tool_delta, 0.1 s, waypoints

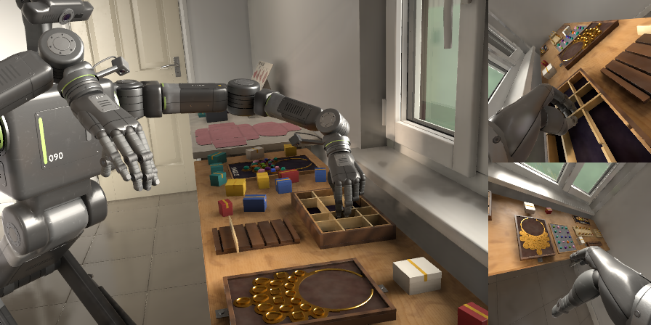R -210 209 712, -1 100 0, 79 0 -61, 96, tips 15 -12 123, 21 106 124, 4 106 125, -13 107 122, -28 104 102. L 199 432 1017, 1 100 -9, -5 9 99, 1, tips 16 -38 124, 24 -54 126, 6 -53 125, -10 -43 56, -22 -42 51. Base. Camera 466, -2 28 96, 100 8 0

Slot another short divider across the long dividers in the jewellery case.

R499500500500500500500 L500500498500500500502t499501500i500498500m500499500r500500500l500500500 B500500499
